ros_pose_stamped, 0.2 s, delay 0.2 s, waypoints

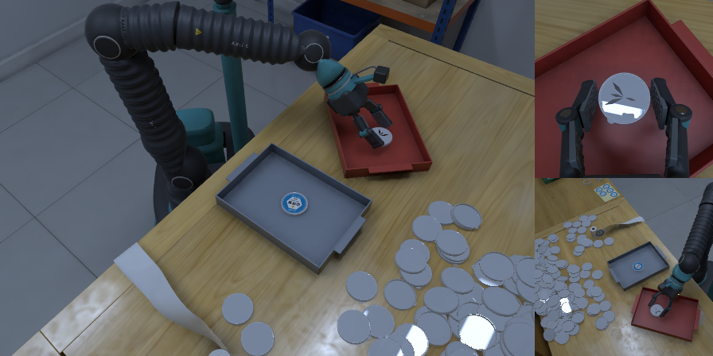R 196 467 38, 38 63 -68, 85 -52 0, 53. Camera 778 180 673, -61 4 -79, 10 99 -3
pose: {position: {x: 0.1958, y: 0.4668, z: 0.0379}, orientation: {x: -0.799, y: -0.448, z: -0.349, w: 0.196}}
gripper: {position: 0.0531}

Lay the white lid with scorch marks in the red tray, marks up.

pose: {position: {x: 0.1952, y: 0.4669, z: 0.0207}, orientation: {x: -0.799, y: -0.449, z: -0.349, w: 0.196}}
gripper: {position: 0.0472}
